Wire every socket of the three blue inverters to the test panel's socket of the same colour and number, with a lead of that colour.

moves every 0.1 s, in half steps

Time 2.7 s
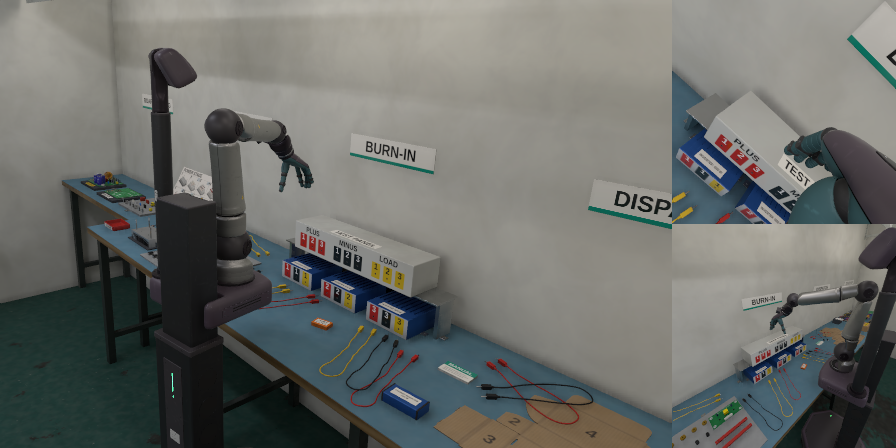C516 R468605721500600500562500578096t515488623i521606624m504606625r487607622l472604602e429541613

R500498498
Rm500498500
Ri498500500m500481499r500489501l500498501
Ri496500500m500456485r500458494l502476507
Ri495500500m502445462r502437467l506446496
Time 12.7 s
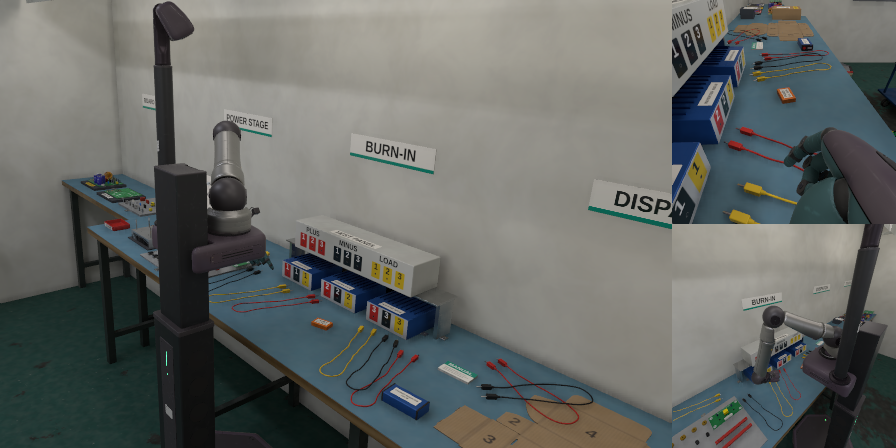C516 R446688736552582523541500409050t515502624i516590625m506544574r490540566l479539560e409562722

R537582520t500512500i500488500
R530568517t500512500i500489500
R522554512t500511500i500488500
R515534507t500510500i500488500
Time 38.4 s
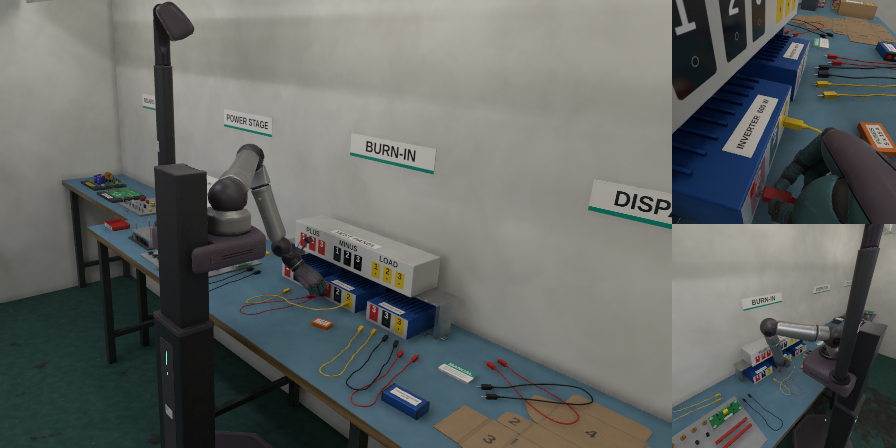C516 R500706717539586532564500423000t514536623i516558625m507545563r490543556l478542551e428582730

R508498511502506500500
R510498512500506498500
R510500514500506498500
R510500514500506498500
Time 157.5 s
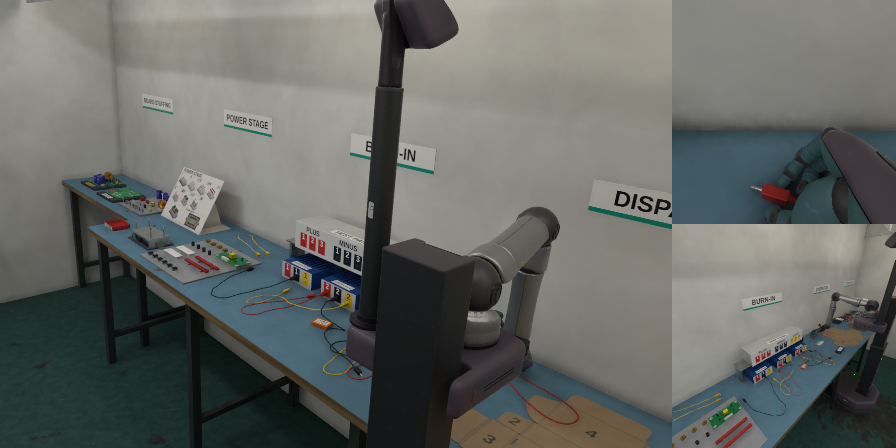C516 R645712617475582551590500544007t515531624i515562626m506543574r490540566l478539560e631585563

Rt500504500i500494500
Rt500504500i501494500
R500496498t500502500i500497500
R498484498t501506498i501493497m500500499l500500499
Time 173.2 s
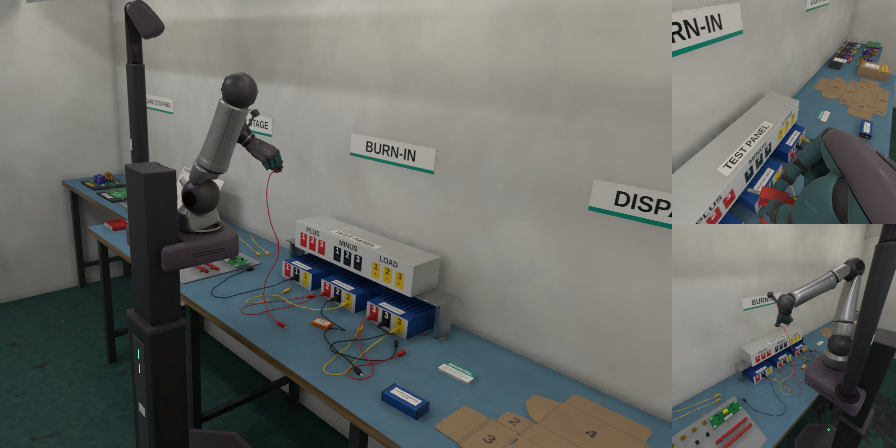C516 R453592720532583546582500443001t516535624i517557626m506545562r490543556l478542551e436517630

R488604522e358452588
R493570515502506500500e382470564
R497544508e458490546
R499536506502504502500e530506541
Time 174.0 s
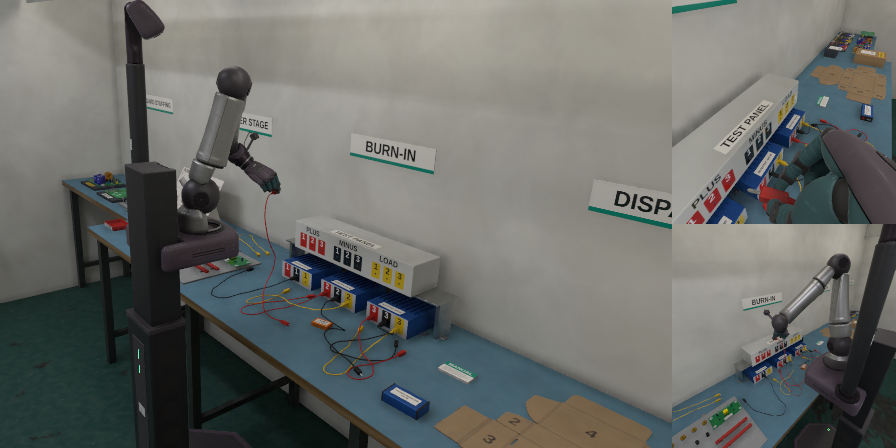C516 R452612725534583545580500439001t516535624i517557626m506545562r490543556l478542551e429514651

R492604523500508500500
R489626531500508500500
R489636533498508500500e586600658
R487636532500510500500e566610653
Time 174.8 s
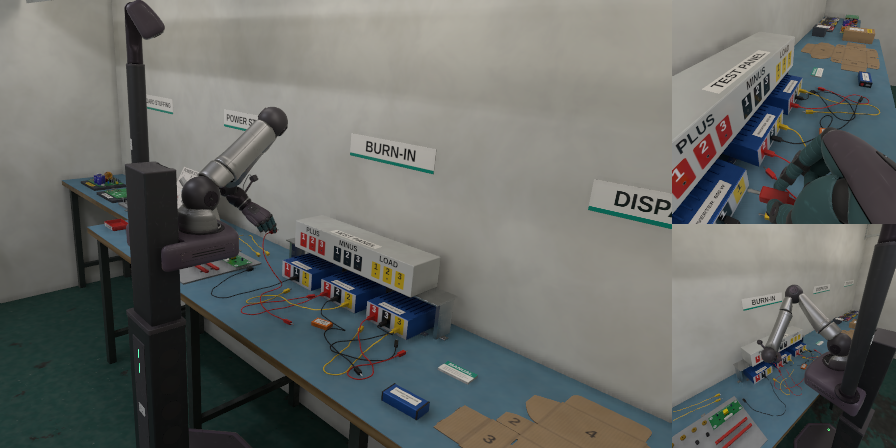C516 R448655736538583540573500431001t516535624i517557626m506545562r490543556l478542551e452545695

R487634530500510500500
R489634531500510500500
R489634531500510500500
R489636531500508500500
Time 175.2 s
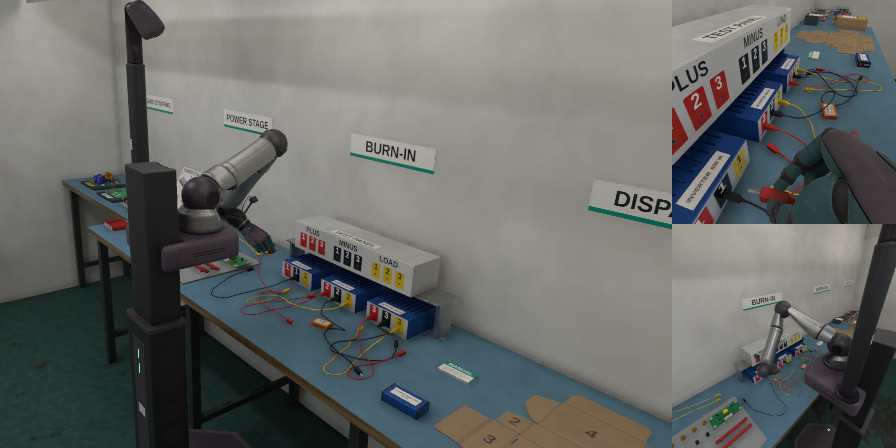C516 R446678742541583538569499427001t516535624i517557626m506545562r490543556l478542551e451565711

R489634531502508500500e481622556
R493626531502508500500e485618542
R503614533e485608532
R517590533500504500500
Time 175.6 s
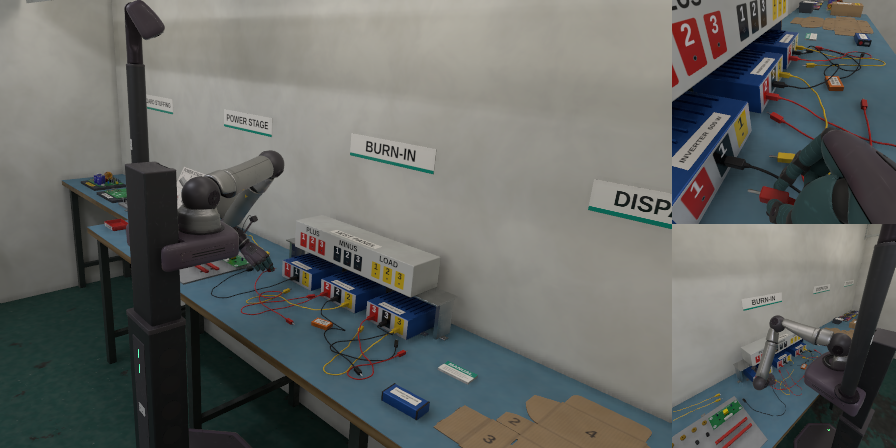C516 R446699747542583536565500424001t516535624i517557626m506545562r490543556l478542551e448585719

R529566535
R531540531
R528522527
R520508515
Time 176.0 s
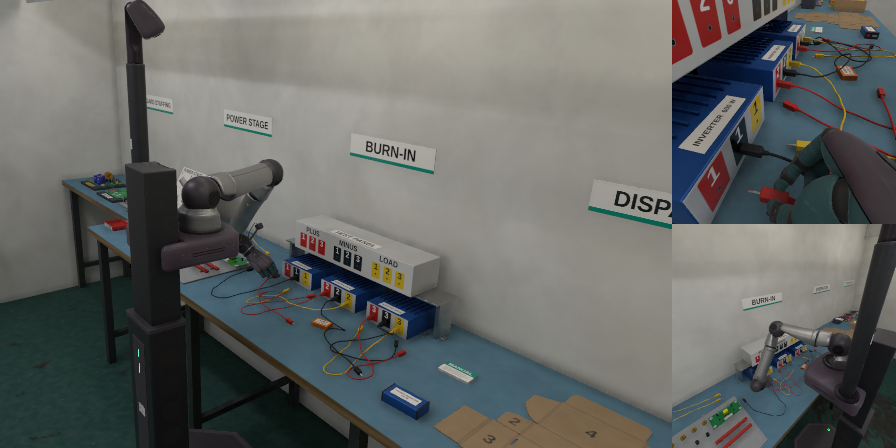C516 R451706753543583536565499424001t516535624i517557626m506545562r490543556l478542551e447594720

hold
R502498500
hold
Rt503517494
hold
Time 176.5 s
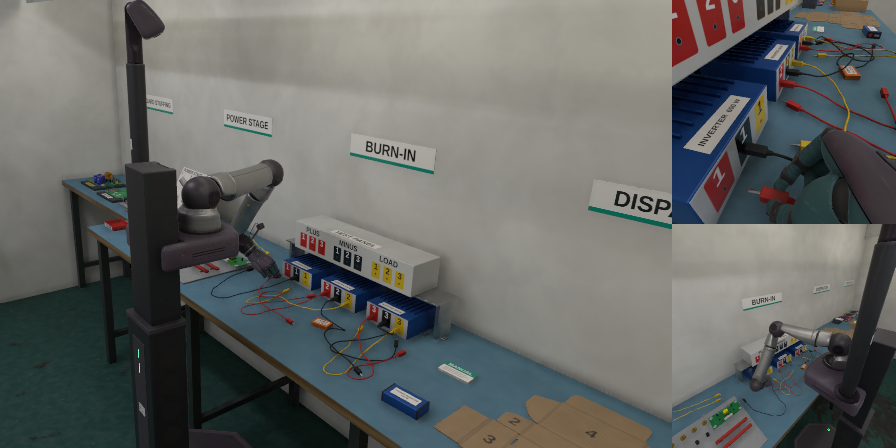C516 R451706753543583536565500424001t516535624i517557626m506545562r490543556l478542551e447594720

R505498505
R512500516502502502500
R519500523
R517500523
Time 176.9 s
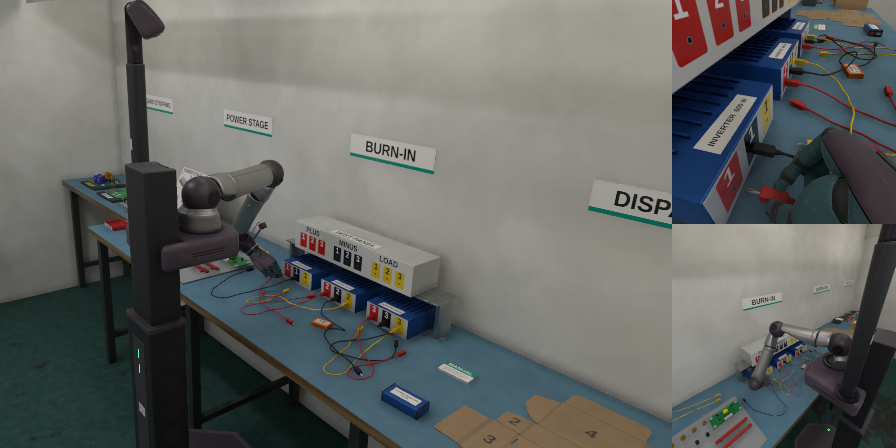C516 R453706756542583536565500424001t516535624i517557626m506545562r490543556l478542551e447594720

R515500519500502500500
R510498514
R509498510
R509498508
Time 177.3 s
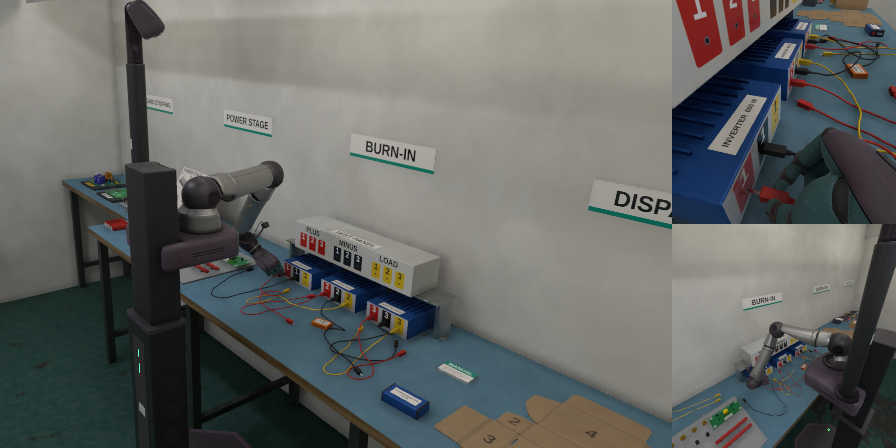C516 R455706759542583536564500423001t516535624i517557626m506545562r490543556l478542551e447595720

R509498506
R509498506
R509498506
R509498506
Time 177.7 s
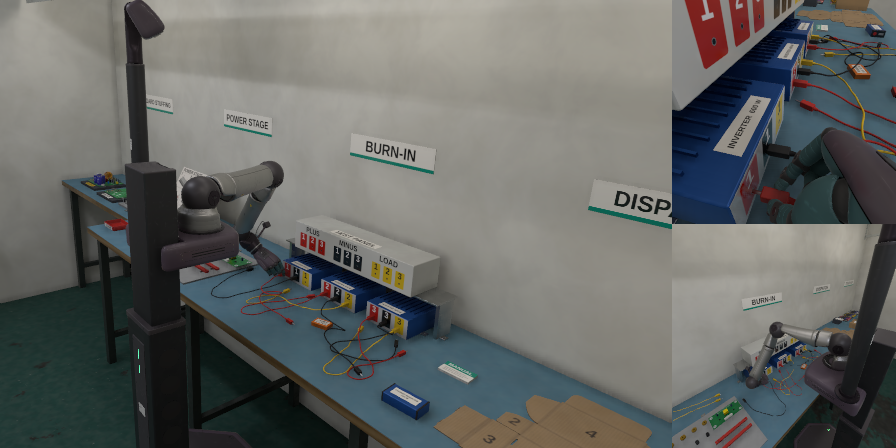C516 R456706760542583535564500423001t515535624i516558626m506545562r490543556l478542551e448595720

hold
hold
hold
R505500505t505520492i503479491m500500501
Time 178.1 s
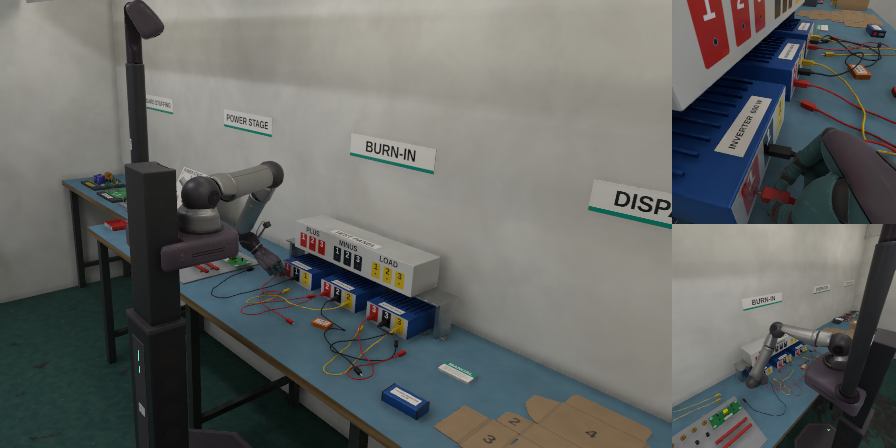C516 R456706760542584535564500423001t515535624i517558626m506545562r490543556l478542551e448595720

R507498505502502500500t507530486i506470484
R507498507t506532485i505467482
R505498507502504500500i502466481
R505498507t507532484i506467482
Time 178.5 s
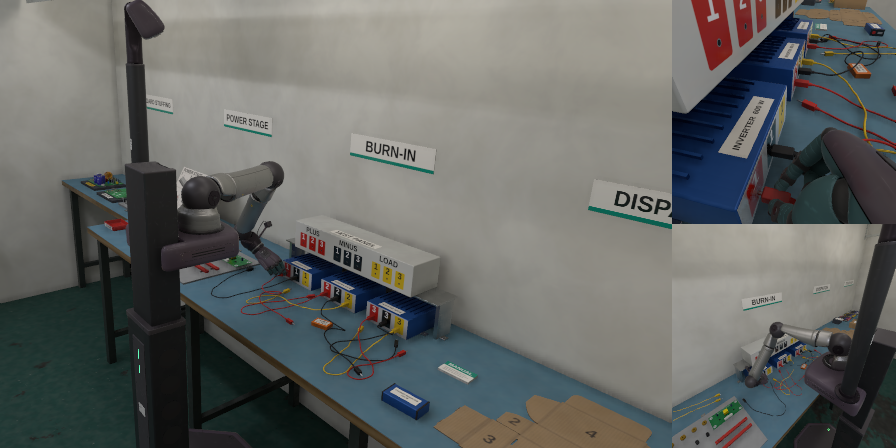C516 R457706761543583535563501422000t514536624i516557625m506545563r490543556l478542551e448595720

R507498507500506498500m500500499
R511498510500506498500
R512498512500506498500
R512500514502506500500
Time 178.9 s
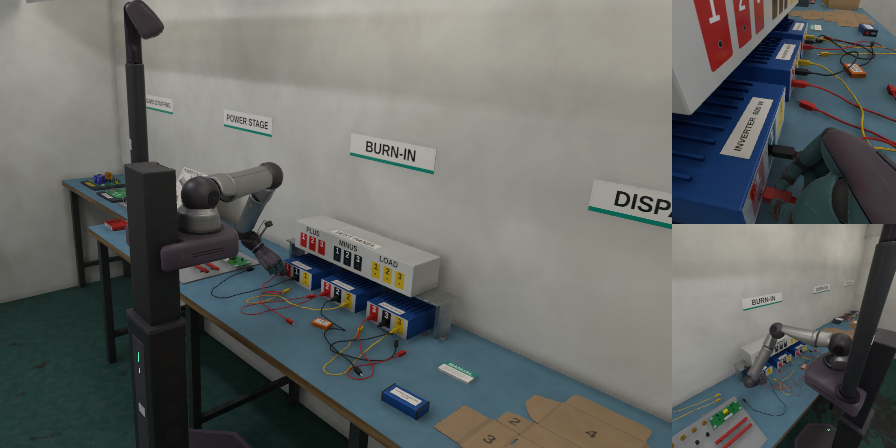C516 R457706762544583533560500420000t514537623i516558626m507545562r490543556l478542551e447596720

R514500514502506500500
hold
Rt506531485i507466481
hold
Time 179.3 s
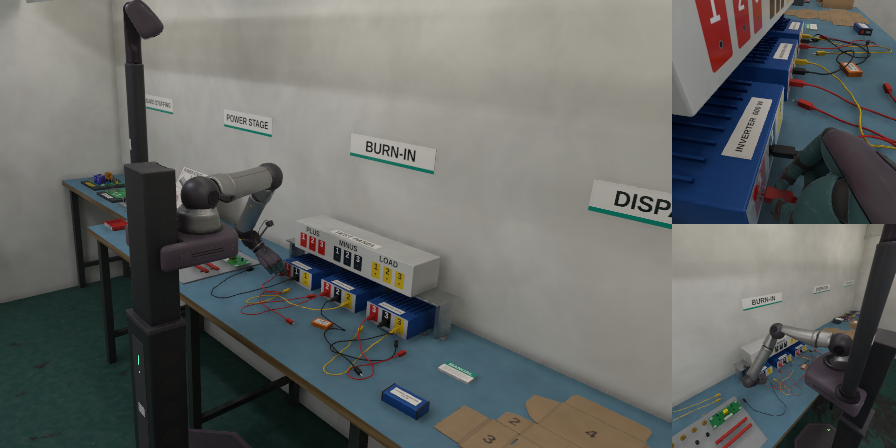C516 R458706762544584532558500419000t512537623i516558626m507545562r490543556l478542551e447597720

hold
hold
hold
hold
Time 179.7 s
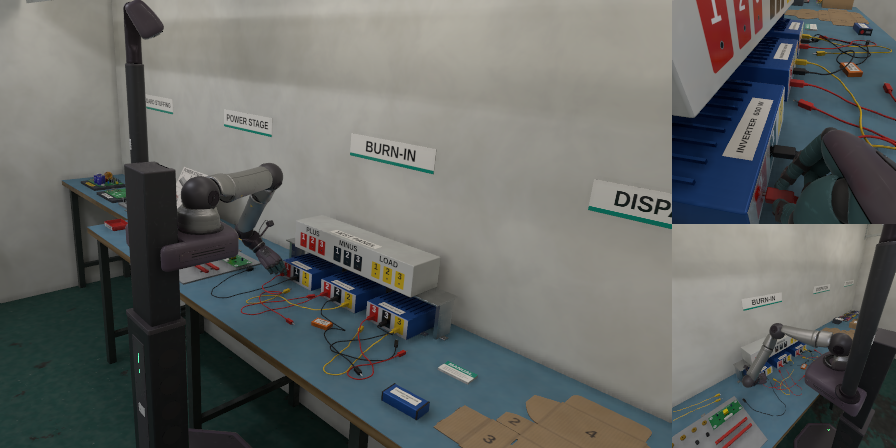C516 R458706762545584532558500418000t510538623i516558626m507545562r490543556l478542551e447597720

R503500505t504516495i503481493
R498500500t501500500i500499500
R496500497t500498500i500502500
R497502495t501496500i500503500
R490504486502492498500t502494500i500504499m500500502r500499502l500499501
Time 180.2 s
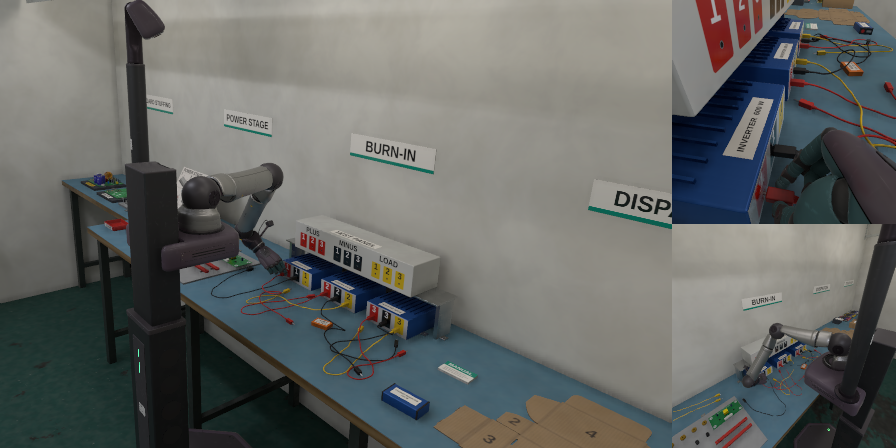C516 R458706762545583532558501419003t510535623i515562626m507545562r490543556l478542551e447597721

R482506475502484498500t503494501m500497504r500500504l501497503
R477508470503478496500t503497501m500500505r500499504l500499504
R477508470502478498500i499500500m500498505r500498506l501499503
R483506479502484498500t502500501i500499500m500500507r500498505l500501504
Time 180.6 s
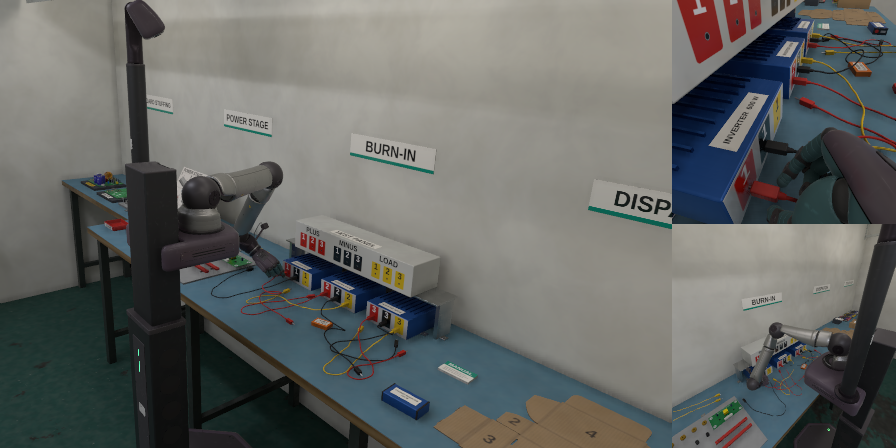C516 R454708759542582538566501425009t514530624i515565625m507544567r490542561l478540555e447596721

Ri500499500r500499504l501499504
Rm500501504l501499504
R501498496r500500502
Rm499500501l500500501
hold
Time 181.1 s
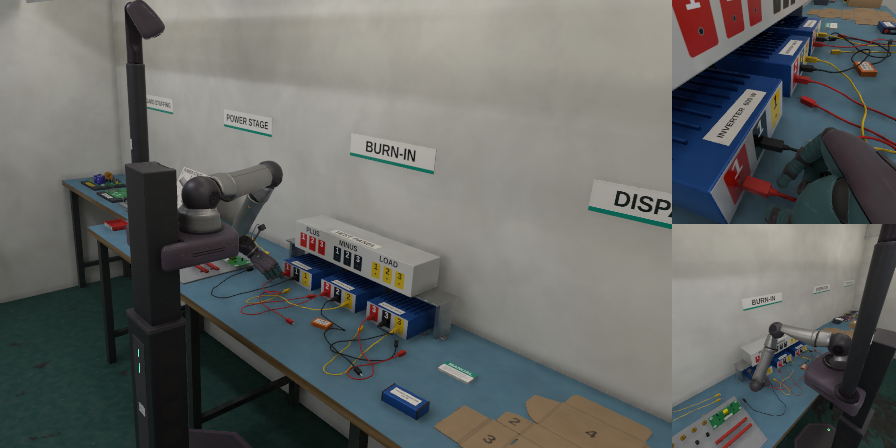C516 R453708758541582540569501427009t515530625i515564626m506543573r490540566l479539559e446595721

Rm500500501
Rt500506500i500495500
hold
Rt500506500i500494500
Rt500505500i501494500
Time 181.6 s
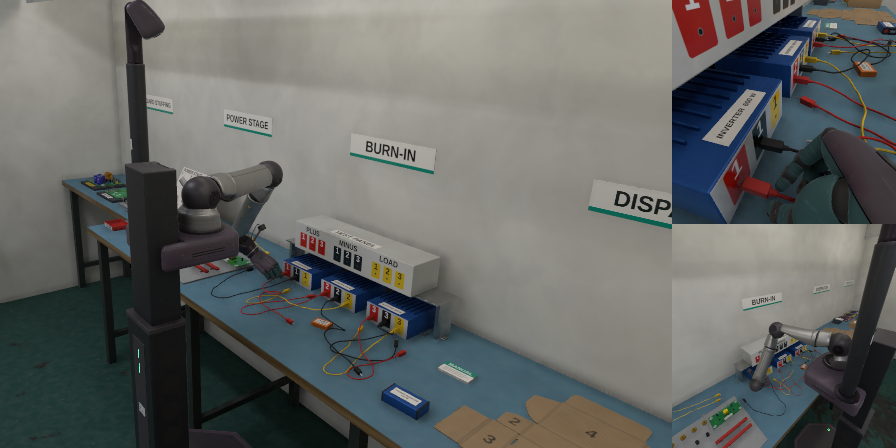C516 R453708757541582540569501427001t515536625i516559626m507543574r490540566l478539559e446595721

Rt500505500i501494500
Rt500505500i501494500
Rt501505499i501495499
Rt501513495i502486495m500500498r500500498l501500498
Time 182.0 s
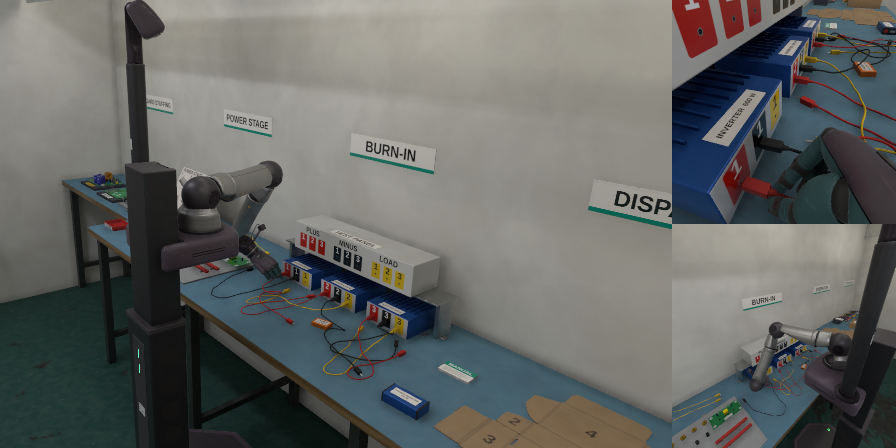C516 R453708757541582540569501427000t515539625i516555627m507543574r490540566l478539559e446595721

R500498500t502516494i503483494m500500497r500500497
R504498503m500500497l501501497
R507496507m500500497r500500497
R512496512t502517494i502482493m500500497r500500497l501500498
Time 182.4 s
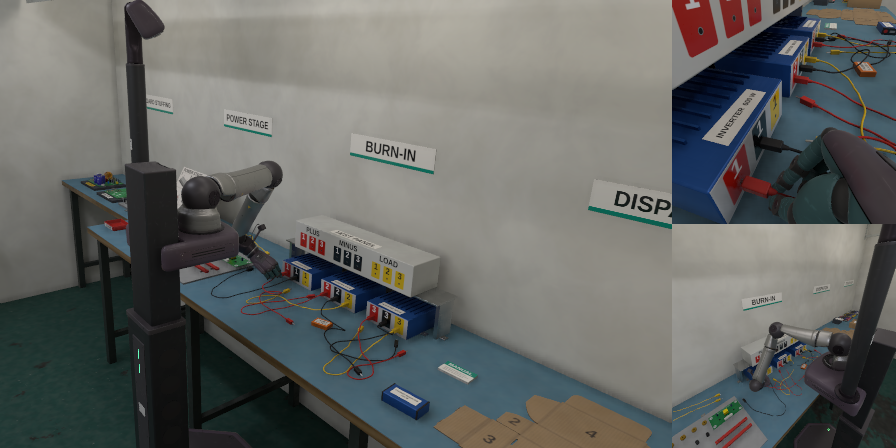C516 R453708757541582540569501427000t515540624i518554626m507544571r490540563l479540556e446595721

R516496515t502520492i502480491m500500497l500500498
R519494519t502521492i501477490m500500497r500500497l500500498
R524494524t502523490i501475488m500500497l500500498
R524494524t504524490i504475488m500500497r500501497l500501498
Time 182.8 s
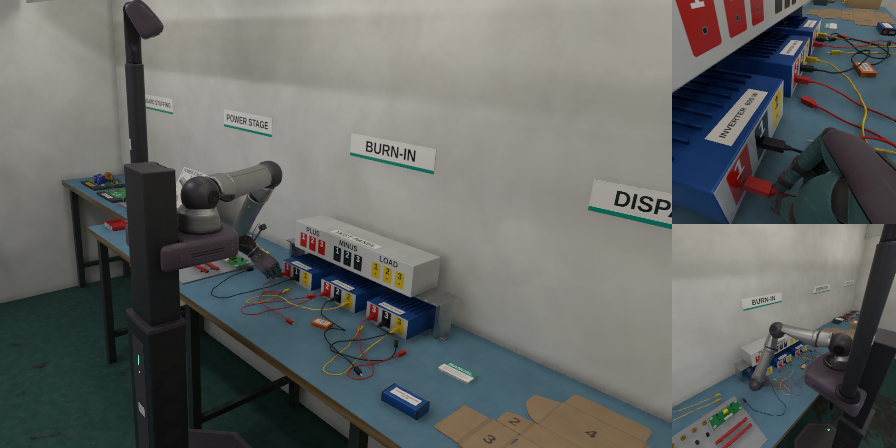C516 R454708758541583539569501427000t513542624i517554626m507544567r490540560l479540554e447595721

R524494524t504523490m500500497r500501497l500501498
R520492524l500501498
hold
R521494522m500501498r500501499l500501499
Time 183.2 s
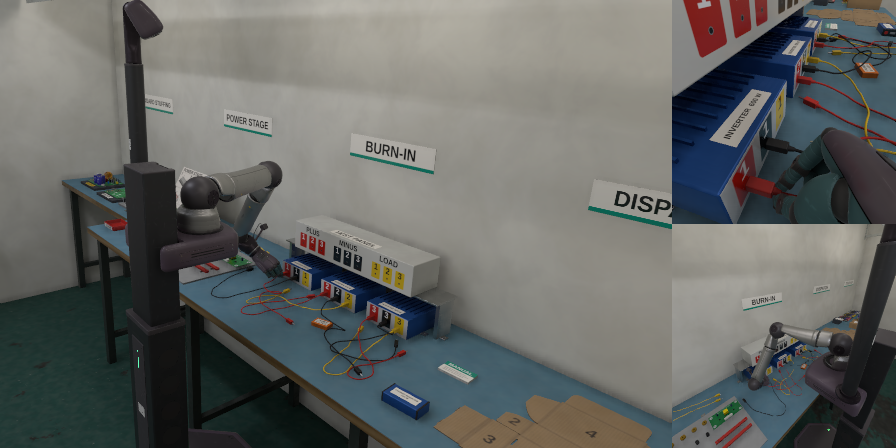C516 R455708759540583538568501427000t512543623i516555626m507544563r490542557l478541551e447595720

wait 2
R514494514t505518492i504477490m500500501
R507494507t504504497i502491495m500499505r500499502l501498502
R502494502t504488501i500507499m500499510r500499505l500499504
R496492497t503483501i499512499m500500506r500499509l500498505
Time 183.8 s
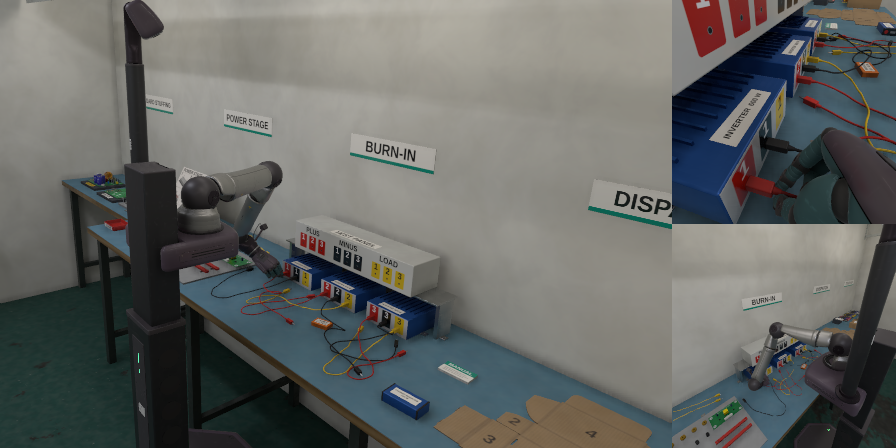C516 R455708759541583539568501427000t513541623i516556625m507544568r490541559l478540553e447595721

R497492495t503482502i499514500m500500503l500499504
R495492491t500490501i499511500m500500502l500500502
R488480486t500497500i500504500m500499503l501500502
R479460478i500499500m499500502
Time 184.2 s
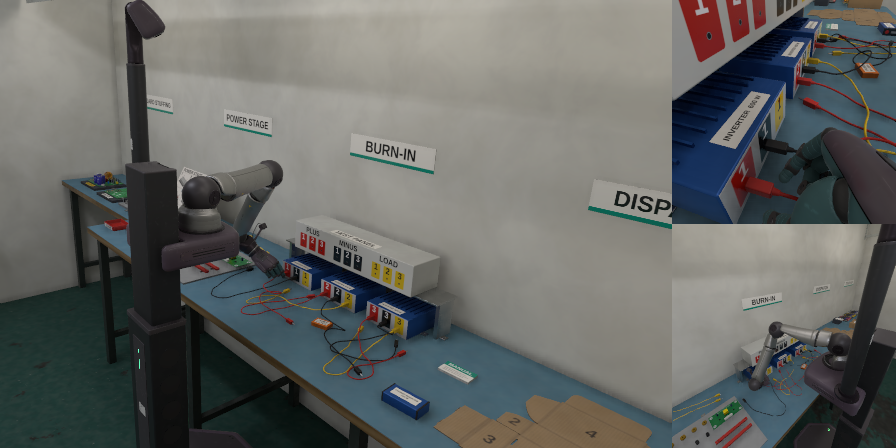C516 R454707759541582540569501427017t515525625i515571625m507543573r490541566l478540557e447594721

R463438464m499500502l500500502
R452426456500498500500i500498500l500500502
R441424476500484500500m500500501
R440430508500466500500
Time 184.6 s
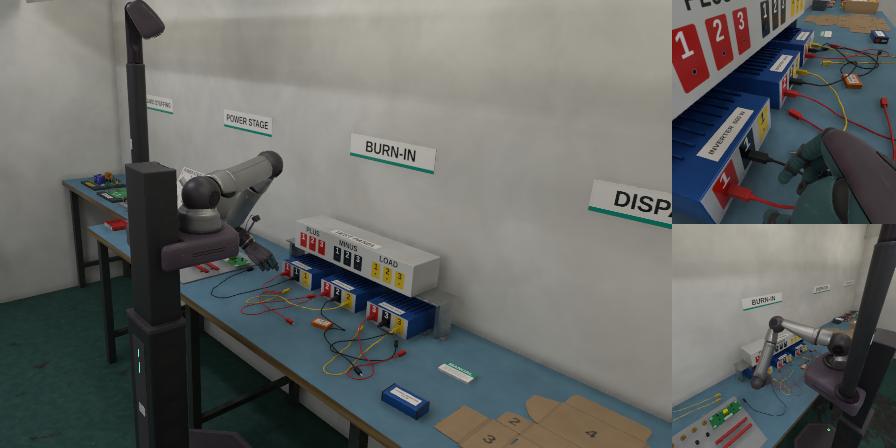C516 R447696753540582541570501429015t515526624i515569625m506543574r490541566l479539559e446584720

R452450557500448500500
R467470592500438500500
R481486616500434498500
R490492626500434498500
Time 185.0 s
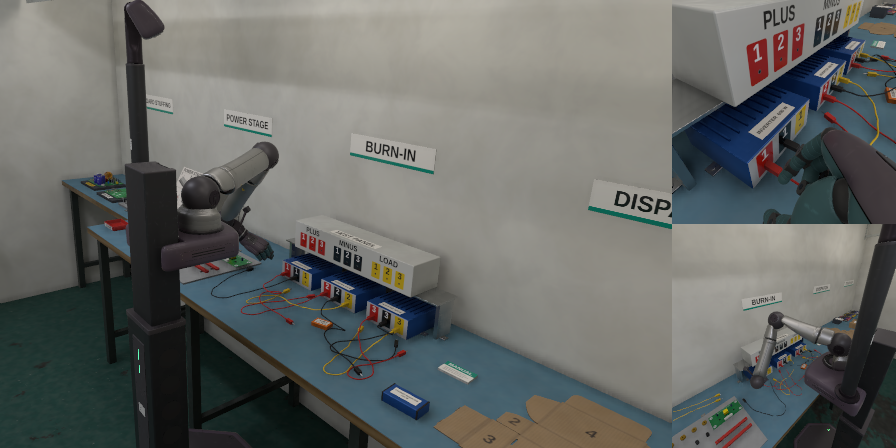C516 R440690766525582551589501454015t515526624i515568625m506543574r490541566l479539560e442578720

R491496630502432498500
R493496631502432500500
R493498631502432500500
R495496631500432500500
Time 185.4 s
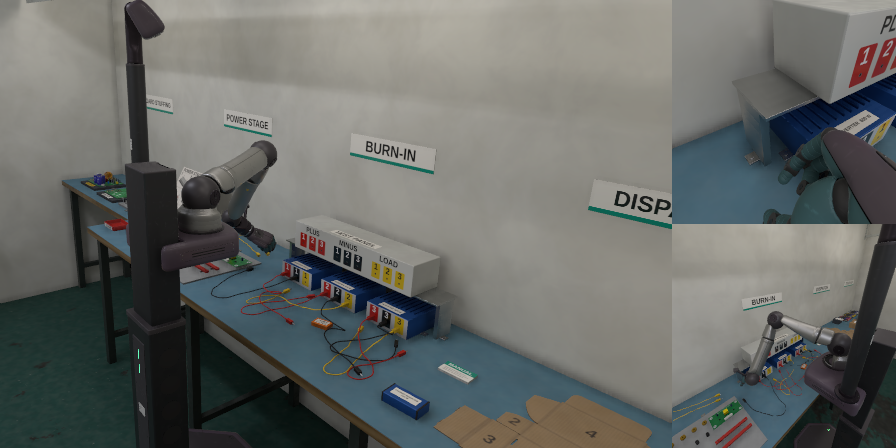C516 R437689788505582557600501491015t515526624i515568625m506543574r490541566l479539560e441577721

R495500631502432500500
R497504631502434500500
R498516625502442500500
R499528615502450500500
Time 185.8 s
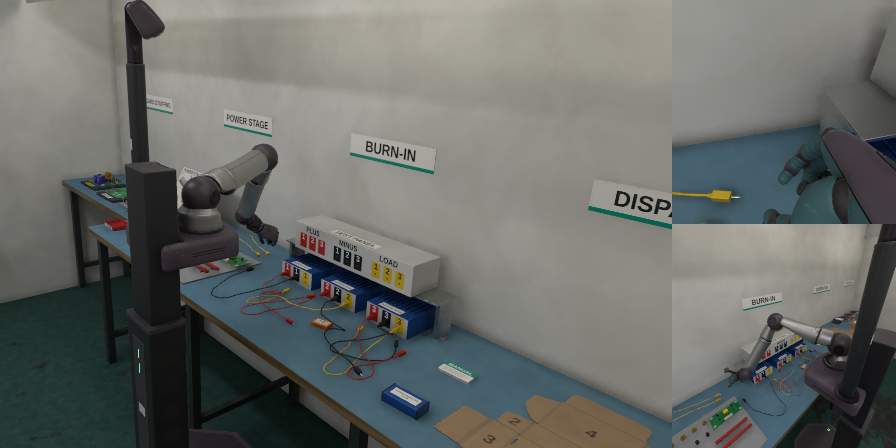C516 R436690810483582555596501528015t515526624i515568625m506543574r490541566l479539560e442581722

R500540597502462500500
R502548577502474500500
R503548557
R504542539500492500500
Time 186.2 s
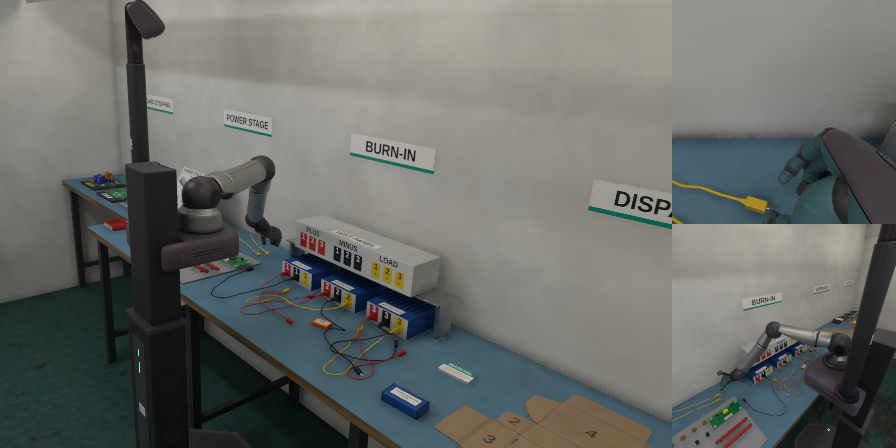C516 R435698825474582551589501545015t515526624i515568625m506543574r490541566l479539560e438593725

R502528523
hold
R502504500
hold
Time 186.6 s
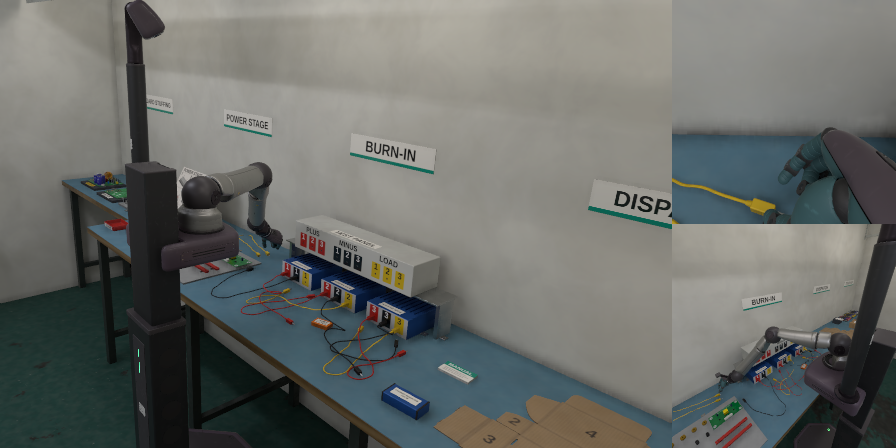C516 R435702828473582551589501546015t515526624i515568625m506543574r490541566l479539560e436598726

hold
hold
hold
R501496496
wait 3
R481494479502512500500
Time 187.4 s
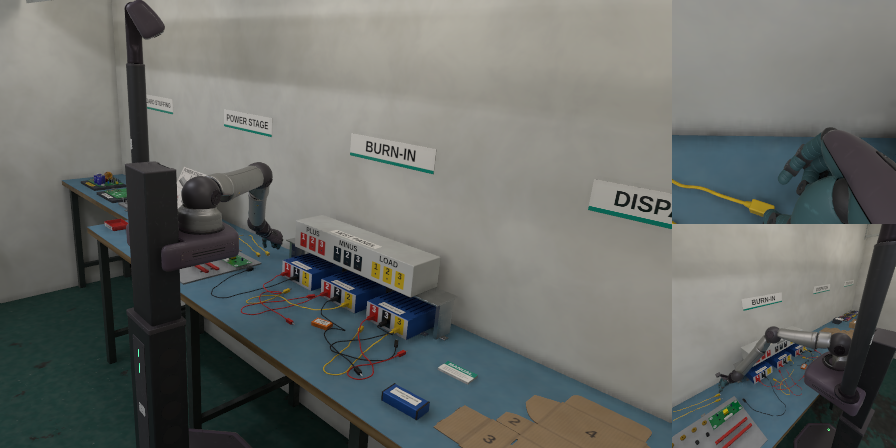C516 R436702828473582551589501546015t515526624i515568625m506543574r490541566l479539560e437598725

R460492461502526500500
R431486436500542500500e467476513
R412484421500554500500e453480517
R400482407498564500500
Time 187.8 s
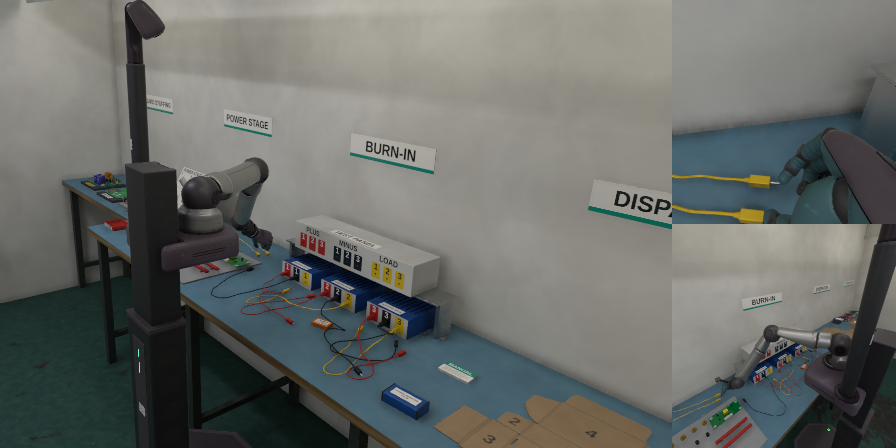C516 R425700819486581556597501524015t515526624i515568625m506543574r490541566l479539560e433594727

R391482399498568500500
R387482397498572500500
R387482397498572498500
R387482397498572498500
